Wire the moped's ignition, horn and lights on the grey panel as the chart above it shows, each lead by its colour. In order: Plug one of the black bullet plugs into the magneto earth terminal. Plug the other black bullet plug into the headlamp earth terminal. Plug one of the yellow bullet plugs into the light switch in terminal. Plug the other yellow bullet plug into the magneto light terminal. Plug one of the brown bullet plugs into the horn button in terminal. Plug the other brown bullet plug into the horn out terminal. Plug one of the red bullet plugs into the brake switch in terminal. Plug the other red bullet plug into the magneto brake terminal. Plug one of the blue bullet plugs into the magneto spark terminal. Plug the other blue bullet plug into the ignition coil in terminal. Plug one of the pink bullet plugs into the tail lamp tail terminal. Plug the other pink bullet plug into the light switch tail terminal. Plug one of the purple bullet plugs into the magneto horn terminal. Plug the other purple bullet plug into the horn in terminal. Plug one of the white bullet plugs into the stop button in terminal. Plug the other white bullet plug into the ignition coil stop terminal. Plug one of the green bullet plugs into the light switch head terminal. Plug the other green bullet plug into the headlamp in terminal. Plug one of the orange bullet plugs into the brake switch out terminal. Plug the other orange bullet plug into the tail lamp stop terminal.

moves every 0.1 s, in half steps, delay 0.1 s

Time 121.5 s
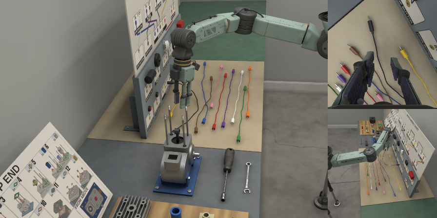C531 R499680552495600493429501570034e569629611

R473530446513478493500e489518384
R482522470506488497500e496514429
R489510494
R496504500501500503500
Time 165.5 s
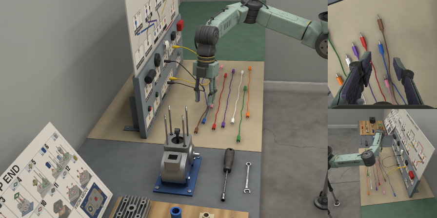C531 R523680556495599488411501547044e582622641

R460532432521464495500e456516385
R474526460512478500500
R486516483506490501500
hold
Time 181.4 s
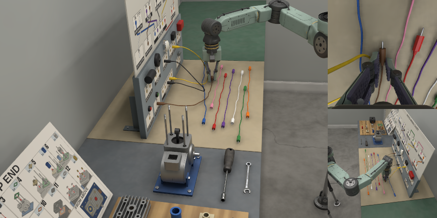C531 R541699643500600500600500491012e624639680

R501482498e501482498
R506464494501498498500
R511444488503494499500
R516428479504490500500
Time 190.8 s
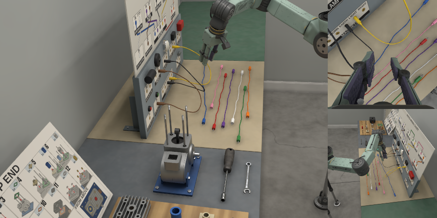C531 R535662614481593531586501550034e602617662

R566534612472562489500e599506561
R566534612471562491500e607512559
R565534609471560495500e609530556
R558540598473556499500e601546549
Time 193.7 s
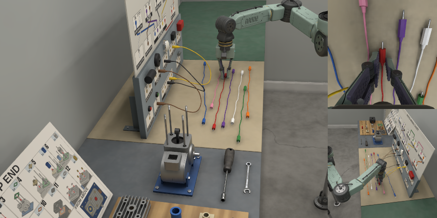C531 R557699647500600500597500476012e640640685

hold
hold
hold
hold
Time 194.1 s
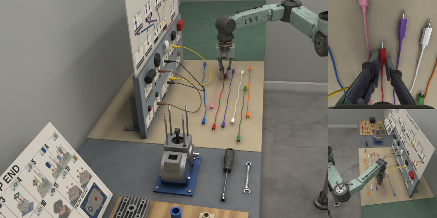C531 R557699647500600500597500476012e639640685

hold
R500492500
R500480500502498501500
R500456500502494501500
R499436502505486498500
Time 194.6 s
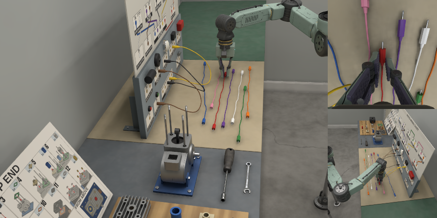C531 R557695647500600501598501478012e640638685

R492436510513468498500
R483454518520448497500e481458489
R478480524525436500500e484470491
R474496527526434503500e493484496
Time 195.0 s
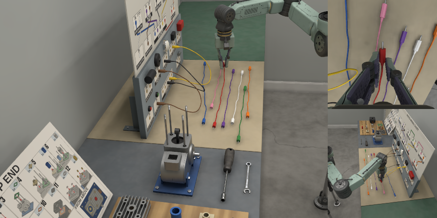C531 R555685650499599510600500504012e637632684

R474506527524434506500e506496501
R473508528524432511500e519500503
R474508527523434513500e530506508
R473508528522434514500e540512511
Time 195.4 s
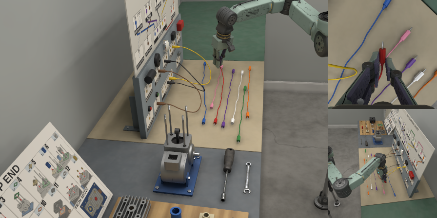C531 R550686656486596524587500550012e637630683

R472508526518434517500e551518512
R467508527516432520500
R447512530513436521500
R425518532512442520500e517542507
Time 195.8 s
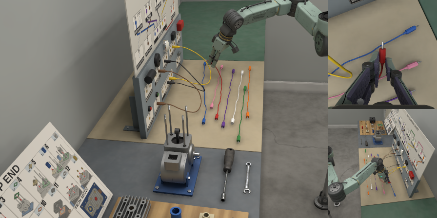C531 R543688661462589524555501584012e647634685

R410522530507456516500
R409520525505470512500
R416518520502482508500
R430514516502488505500e456520494
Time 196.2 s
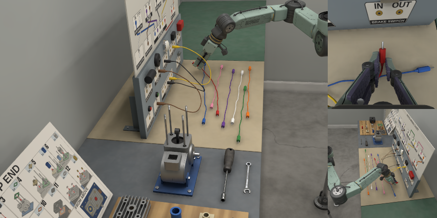C531 R524693667448584515527500596012e642643686

R450508511500492504500e469506494
R472506505e480500496
R486504504e490504501
R496500500500500500500
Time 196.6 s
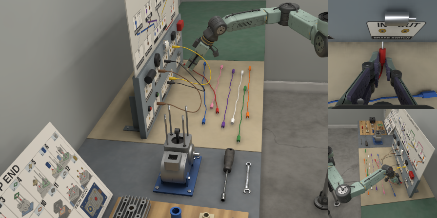C531 R517694669445583513524500597012e638644685

R500500500
hold
hold
hold
R487498502
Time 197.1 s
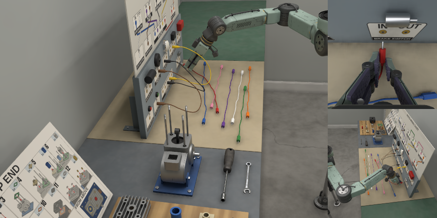C531 R516694669446583513524500597012e637645685

R477496505
R474498506
R479498505
R486500504
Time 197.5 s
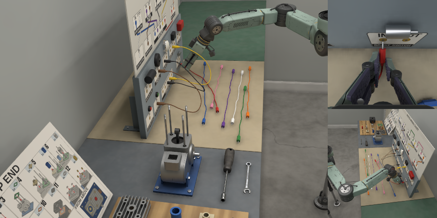C531 R512694670446583513524500597012e634645684

R492498502
R495498502501500503500
R497494501502498505500
R499490502503498511500
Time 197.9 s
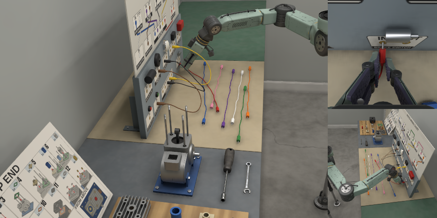C531 R511694670445583513524500597012e632645684

R503484499504498514500
R503478499504498518500
R503476499504498518500e530506508
R499480502504498518500e526504507
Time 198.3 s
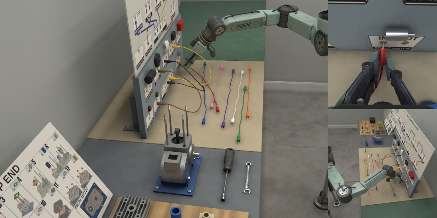C531 R512692670439578514522500598012e637647685

R497482501505498516500
R497486501503498511500
hold
hold
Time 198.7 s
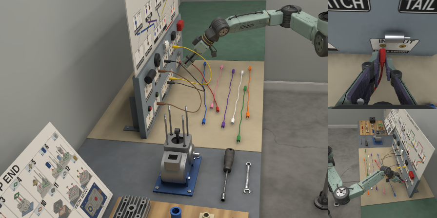C531 R512689670433573515521500598012e641647686

R496496498
hold
R491498500
R487500502
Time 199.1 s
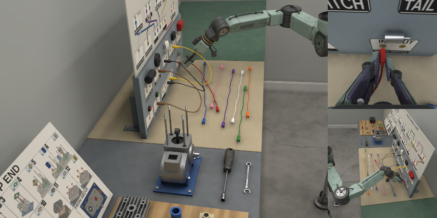C531 R512689670433573515521500598012e640648686

R483500502
R482500504
R479500505
R479502505
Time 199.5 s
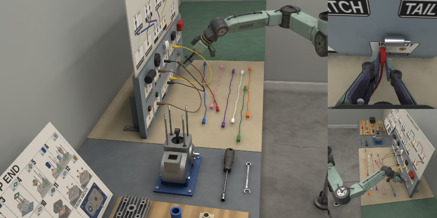C531 R511689671433573515521500598012e639648685

R482502504
hold
hold
R493500501
R501498498
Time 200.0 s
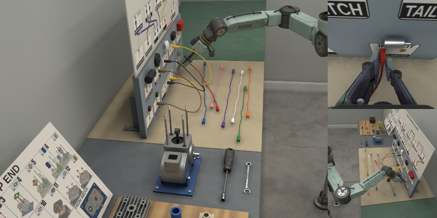C531 R510689671433573515521500598012e638648685

R502498496
hold
hold
R500498500500500500500
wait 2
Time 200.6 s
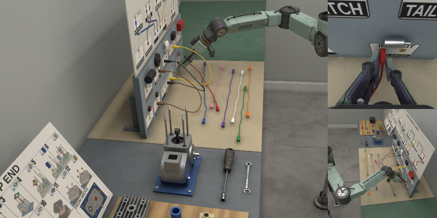C531 R510689671433572515521500598012e639648685

hold
R503500499500500500510
hold
hold
R499500502
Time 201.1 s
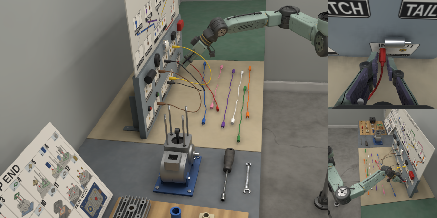C531 R510689671433572515521500598022e639648685

R502498501
R508494498499500502500
R522490494499498502500
R540482490
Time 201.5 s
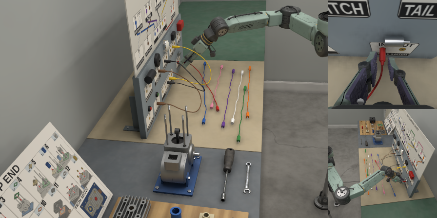C531 R511689671432572515521500598022e640648685

R559474485499494497500e552484508
R574472482498492495500
R584470480498488495512
R593470476499484493500e584476501
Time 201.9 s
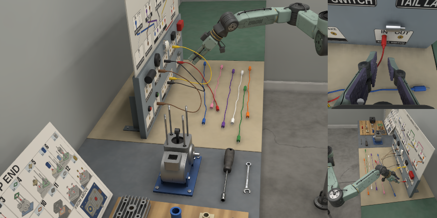C531 R527683667433573511516500599023e654646687

R601468474499480490500e587472496
R605466471499478490500e588472489
R604466457499472486500
R587470429501460482500
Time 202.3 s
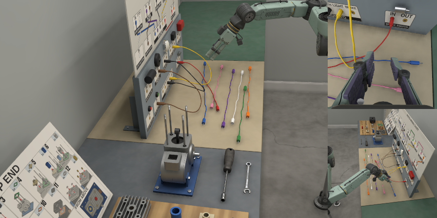C531 R545677662436577502503500600034e668642686

R559476402502446476500
R525486381504438472500e435466505
R495494372508436473500e387460506
R481498364511434472500e359454500
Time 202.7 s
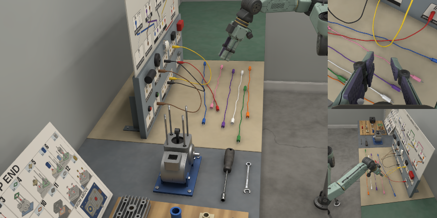C531 R555672641452586483467500594034e669637685

R478498367515436474500e347456487
R478496367517436477500e343454470
R478496367518436480500e342462456
R478496371521436482500e344462439
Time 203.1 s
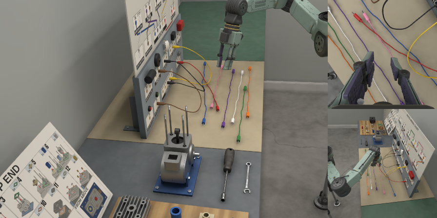C531 R550672610481596478424500565034e631625680

R477500373522436485500e348464420
R475504372525436488500e353466403
R471512379525440491500e366478394
R465524398523448496500e390492401
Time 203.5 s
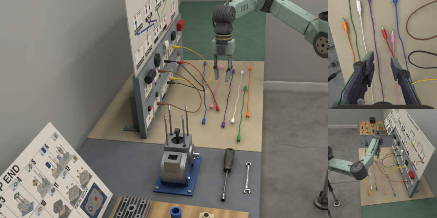C531 R545672587497599489405501530034e607620667

R466530424517460498500e419502419
R475526454510476499500e451504448
R485518478504488500500
R493508492
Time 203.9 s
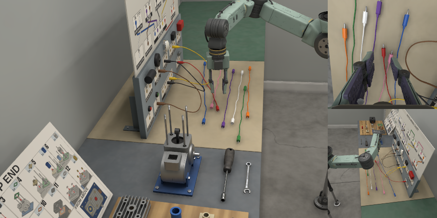C531 R539677573501600500400501506034e589619650

hold
hold
R501510503499500502486
R500524504
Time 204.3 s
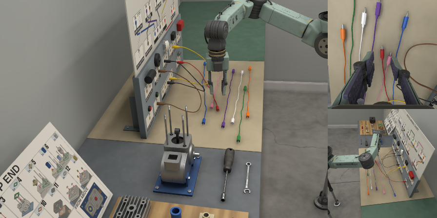C531 R539678573500600500400500504034e588619649

R501548507500498500500
R501566510500496500500e499530511
R502572508e499532511
R501568507e498528508
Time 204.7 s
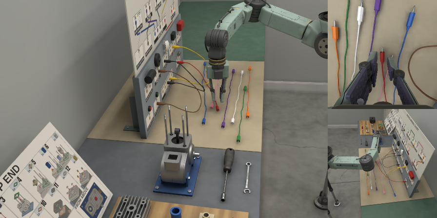C531 R539691575500600500400500502020e587625651

R501550503
R502536501
R500518500
R500510500
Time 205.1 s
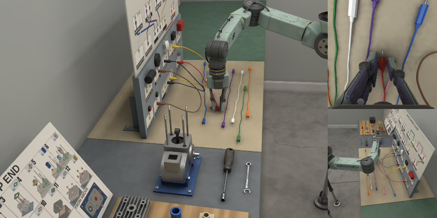C531 R539698575500600500400500502020e587629651

R500504509
R499500518
R500498525
R501498523
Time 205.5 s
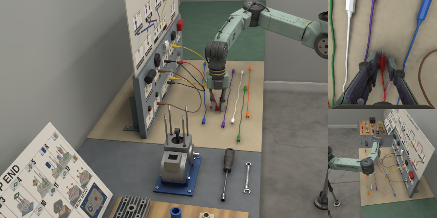C531 R539699577500600500400500502020e588630653

R500500516
hold
hold
hold
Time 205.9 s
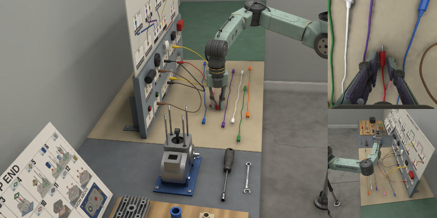C531 R539699580500600500400500502020e589630655

R500500504500498500500
R500500509500498500480
R500500509500498500500
hold
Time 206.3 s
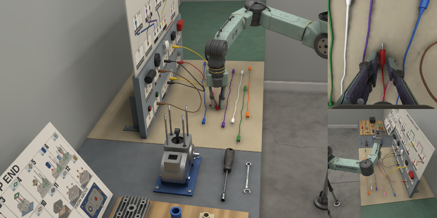C531 R539699581500600500400500501017e590630655

hold
hold
hold
hold
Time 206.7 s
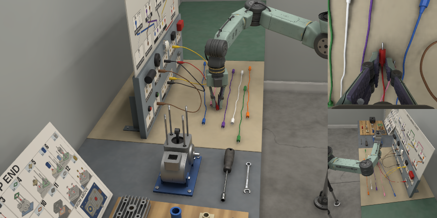C531 R539699581500600500400500501012e590630656

hold
R500492500
R502482501
R503458504498506499500e510474503
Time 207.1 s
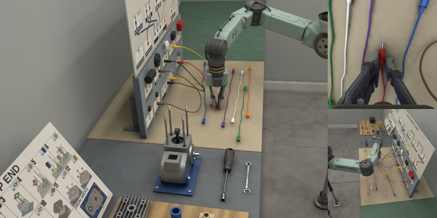C531 R539698581500600500400500501012e590630656

R502438508496510500500e517466507
R502418513496516500500e522462510
R505406516495520502500e529460514
R505394519493524501500e534458517
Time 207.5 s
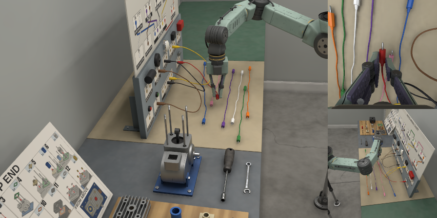C531 R540684583500600497400500509012e593624657

R509396525490530501500e541458520
R513414539485544503500e558474539
R518446554481558505500e565512556
R522488563479568509500e575536567
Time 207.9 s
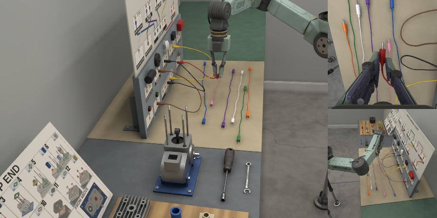C531 R542665590495599489406499535012e602616662

R522522564481568510500e589534567
R522538564483568514500
R522540564484568516500
R522542563486568517500
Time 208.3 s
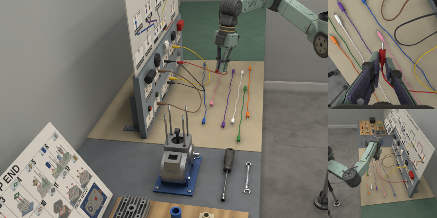C531 R547669603479596482434499575012e620622676

R522542564489568519500e601510533
R521542566491570520500e597502524
R513540567495568522500
R483546568496564520500
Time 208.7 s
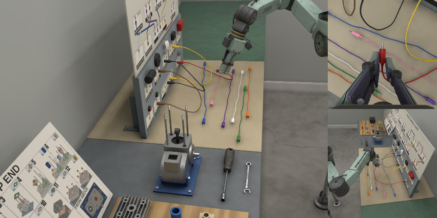C531 R551679618456589493483500599012e645626684

R447548567499558518500
R418540553500540512500e450512495
R401532539502524508500e430514491
R400524527502514505500e425516486
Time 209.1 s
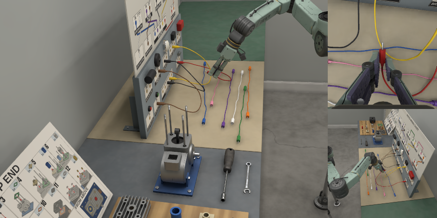C531 R539686629448585506512500599012e642628684

R406522521503510504500e427516483
R414518519501508503500e436516483
R419516519501508503500e442520484
R426516518501508503500e446514482
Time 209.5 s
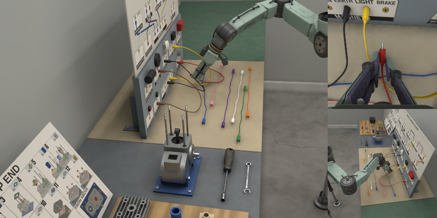C531 R519691634447584511520500598012e625632680

R435516514501506503500
R454510509501504503500
R471506507
R486500501
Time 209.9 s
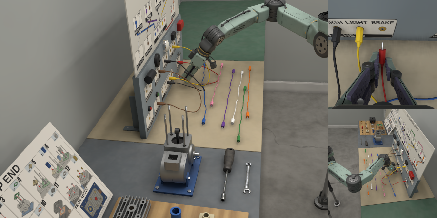C531 R509694636446583513524500597012e618635677

R496500500
hold
R500500500
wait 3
R492498502
R486496504
